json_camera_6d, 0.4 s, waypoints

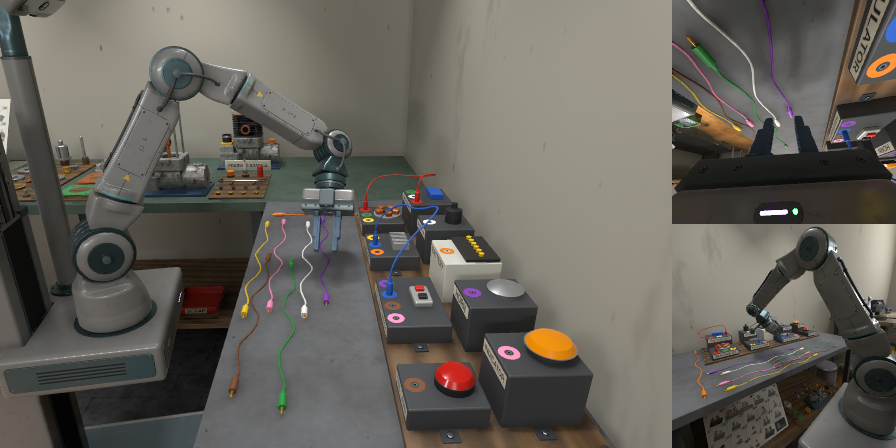R -22 46 993, -6 97 -24, 99 4 -11, 28. Camera 495, 0 -93 -37
{"arm": {"position": [-0.022, 0.046, 0.993], "rotation": [0.094, 0.246, 0.965, 0.994, 0.038, -0.106], "gripper": 0.028}}

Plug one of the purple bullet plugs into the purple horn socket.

{"arm": {"position": [-0.022, 0.081, 0.981], "rotation": [-0.024, 0.393, 0.919, 0.999, -0.026, 0.037], "gripper": 0.028}}
